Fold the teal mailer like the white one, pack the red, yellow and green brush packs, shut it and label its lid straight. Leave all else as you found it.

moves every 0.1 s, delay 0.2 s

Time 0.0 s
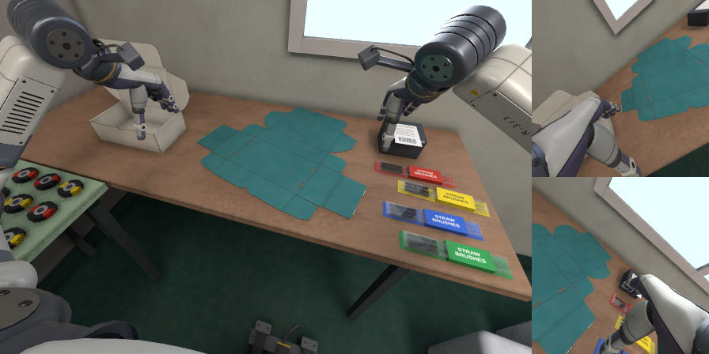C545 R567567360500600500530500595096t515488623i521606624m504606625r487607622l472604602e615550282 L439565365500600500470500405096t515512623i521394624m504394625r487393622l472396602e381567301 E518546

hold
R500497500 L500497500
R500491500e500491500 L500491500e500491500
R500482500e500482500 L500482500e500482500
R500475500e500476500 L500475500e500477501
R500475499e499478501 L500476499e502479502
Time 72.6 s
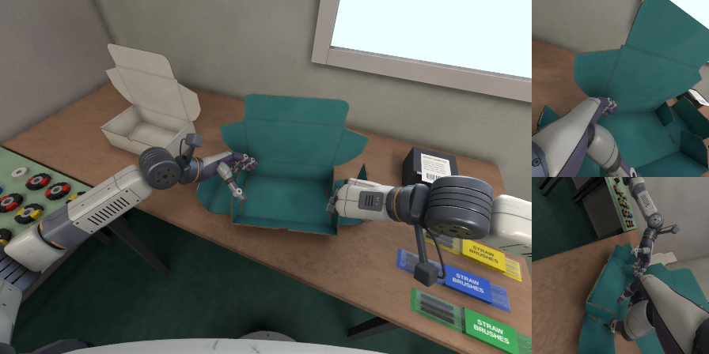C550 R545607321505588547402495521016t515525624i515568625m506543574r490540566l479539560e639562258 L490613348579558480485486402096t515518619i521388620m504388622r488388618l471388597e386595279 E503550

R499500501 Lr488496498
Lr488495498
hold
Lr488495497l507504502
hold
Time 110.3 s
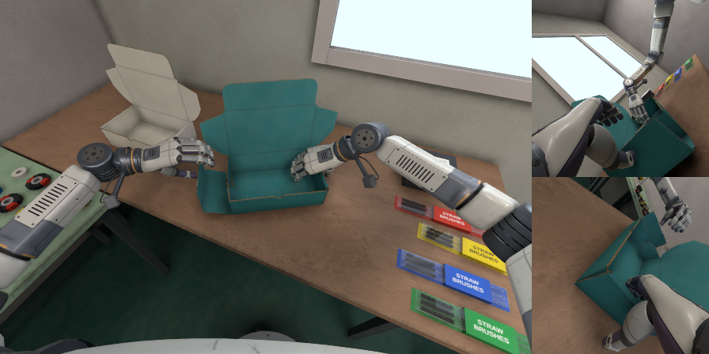C550 R537631367499594535401504487084t515497625i521596625m504596625r488597622l472597606e610583293 L459605351569567528430571502060t515491624i521416625m504416625r488415621l473413609e380596267 E503550

hold
Ri504503500 L499508506498501497500t500511500i500488500m500488500r500489500l500491497
L496521513496502492500t500521499i500481500m500479500r500482500l500485494
L496529515495502492500t500517499m500481500l500486494
L500529510497501495500t500510499i500493499r500492500l499491496
L505521505i500496498r500494500
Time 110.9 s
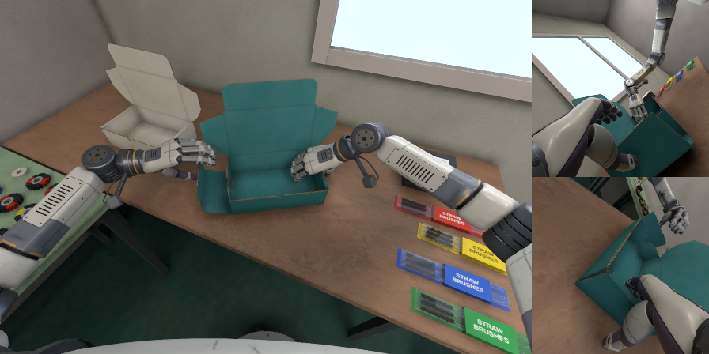C550 R537631367499594535401504487084t515497625i521596625m504596625r488597622l472597606e610583293 L458609353572564525433575501084t515502625i521404626m504404626r488404622l473404606e383599268 E503550

Ri503504500 L510511503i500497499r500496500
L513500503
L513492503e499497504
L513487503
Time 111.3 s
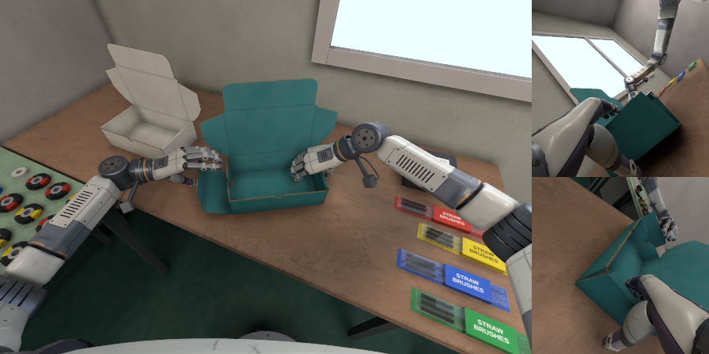C550 R537631367499594535401504487084t515497625i521596625m504596625r488597622l472597606e611583293 L460617356576561523437578500096t515512623i521397625m504394626r487393622l472396602e389604270 E503550

L514485504
L515487503501500500500
L517489501503500501500
Ri503504499 L518492500507500502500
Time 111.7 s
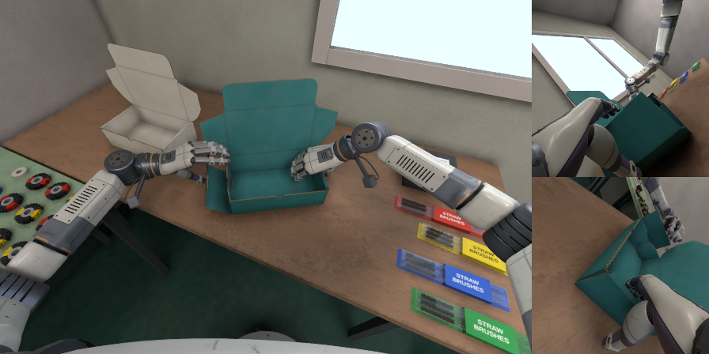C550 R537631367499594535401504487084t515497625i521596626m504596625r488597622l472597606e611583293 L466612356575562523437577500096t515513622i521394624m504394626r487393622l472396602e389603273 E503550

L520494500509500502500t500497501
Ri502504499 L520497499510499501500
L521501499510499501500t500496501
L516503500508500501500t500496501
